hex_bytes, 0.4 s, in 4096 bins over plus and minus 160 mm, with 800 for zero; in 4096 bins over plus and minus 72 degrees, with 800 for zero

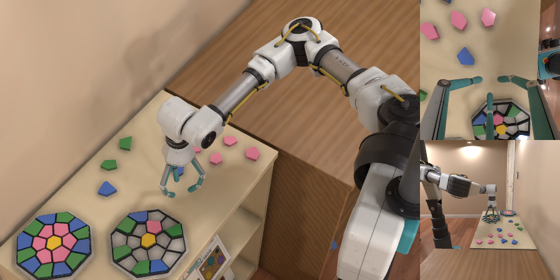R -68 1374 933, -1 100 0, 34 0 -94, 42, tips 0 -27 199, 24 14 199, -24 14 199. Base. Camera 1418, 1 78 62, 100 -1 0

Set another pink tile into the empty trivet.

C5459E8377F78026BDC26800800800800800800800800800800800800
